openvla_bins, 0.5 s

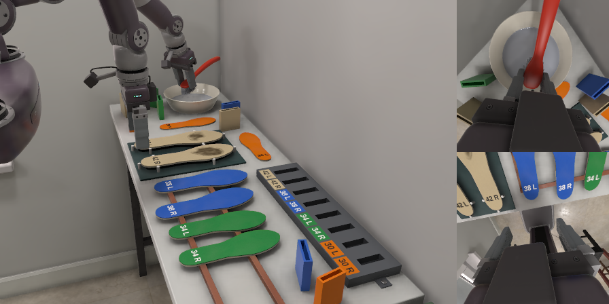R -205 -42 1028, -1 89 46, 33 43 -84, 94. L -144 -239 1551, 17 72 68, 84 26 -48, 36. Base. Camera 598, 0 -89 -46

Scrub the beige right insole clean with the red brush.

129 128 128 128 128 128 255 114 147 78 119 187 168 75 128 128 128
